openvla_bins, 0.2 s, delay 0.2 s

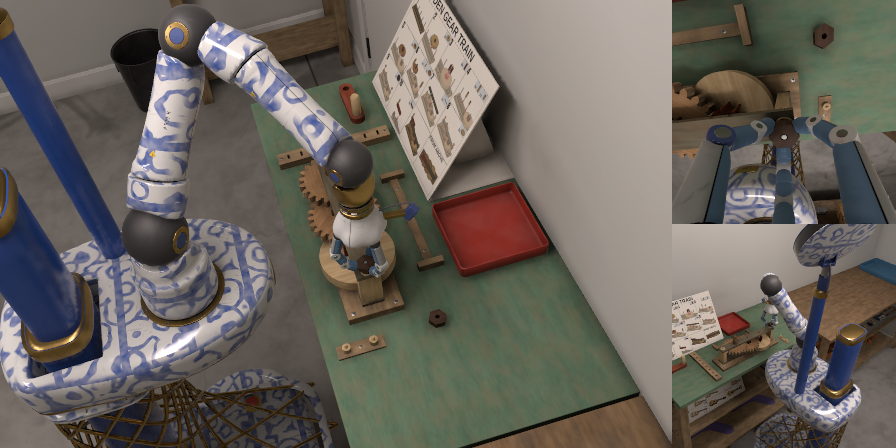R 54 69 1422, 13 65 75, -38 73 -56, 24, tips 0 -20 146, 18 9 146, -18 10 145. Base. Camera 2092, -13 -65 -75

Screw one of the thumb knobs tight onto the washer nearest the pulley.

128 128 128 134 157 162 21 128 118 132 142 134 134 117 136 134 128 128 128
